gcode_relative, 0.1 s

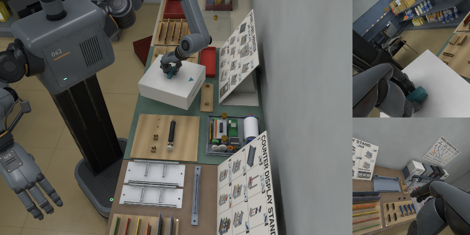R 539 -319 476, 0 0 -100, 100 0 0, 96, tips 17 -13 122, 29 106 123, 6 107 125, -18 107 121. L 184 366 183, 0 0 -100, 91 41 0, 12, tips 16 -34 123, 25 -62 124, 6 -63 124, -14 -43 56. Base. Camera 1017 -272 1125, -50 39 -77, 65 76 -5

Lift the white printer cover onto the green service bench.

T2 G91 G1 X-7.8 Y1.1 Z-11.1 A0.1 B-0.1 C4.8 S0.0
